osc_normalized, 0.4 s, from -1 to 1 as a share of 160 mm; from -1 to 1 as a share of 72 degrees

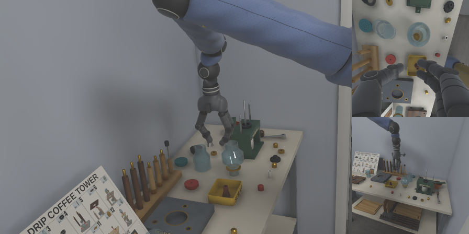R 524 -638 982, -1 0 -100, -94 35 1, 30, tips 0 -27 177, 15 26 178, -15 26 178. Base. Camera 506 687 1620, 11 -92 -37, -99 -6 -13

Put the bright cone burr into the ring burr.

[0.071, -0.581, 0.093, 0.001, -0.001, -0.003, 0.60, 0.000, 0.000, 0.000, 0.000, 0.000, 0.000, 0.000, 0.000, 0.000, 0.000, 0.000, 0.000]
